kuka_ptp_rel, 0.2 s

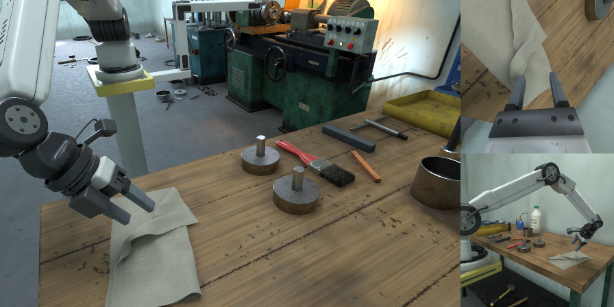R joints 21 57 71 38 65 -13, 659 -97 83, 9 56 -83, 44 72 53, 40. Camera 1017 -126 379, -75 41 -52, 49 87 -1

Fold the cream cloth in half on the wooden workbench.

PTP_REL {A1 -2.47, A2 -2.56, A3 3.15, A4 -3.73, A5 -3.87, A6 12.31}
